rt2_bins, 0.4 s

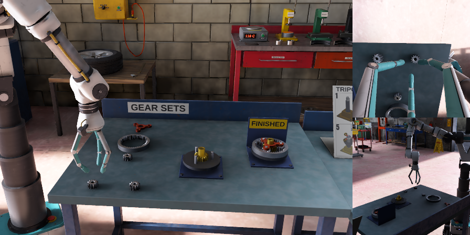R 221 -511 72, 0 0 -100, -45 89 -1, 45, tips 0 -29 199, 25 14 199, -26 15 199. Base. Camera -16 -1494 660, 45 81 -39, 87 -49 -1

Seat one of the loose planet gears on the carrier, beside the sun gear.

0 121 129 117 128 127 133 188 128 128 128 128 128 128 128 128 128 128 128 128
